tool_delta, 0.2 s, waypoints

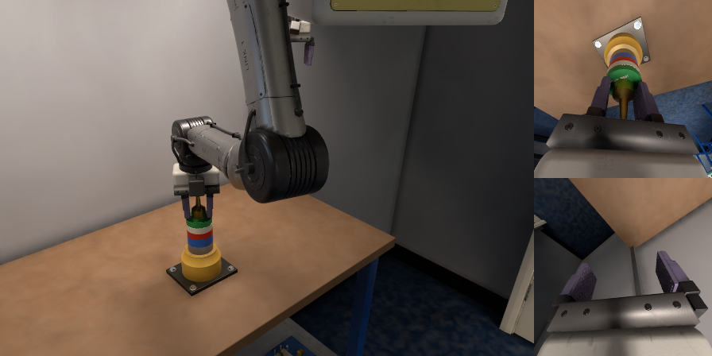R 64 209 1162, 0 100 0, -97 0 -24, 94. L -142 473 814, 0 100 0, 99 0 15, 38. Base. Camera 647, 1 43 90, 100 -2 0

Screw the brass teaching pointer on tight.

R500500500 L501500500500500500483 B500500500
